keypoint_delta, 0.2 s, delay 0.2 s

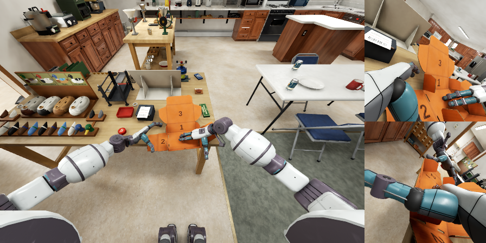R 102 736 447, -1 97 23, -100 -3 7, 119, tips 154 11 55, 33 175 123, 6 172 140. L -154 698 447, 90 41 -12, -14 1 -99, 119, tips 21 45 130, 30 -160 131, 6 -160 131. Base. Head 0 50. Camera 1535, 0 76 64, 100 0 0

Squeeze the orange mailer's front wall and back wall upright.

R494511501519490496519512495t500500500i500501499m504482511 L516503507499499501499499501t500500500i500500500m500500500 B500500500
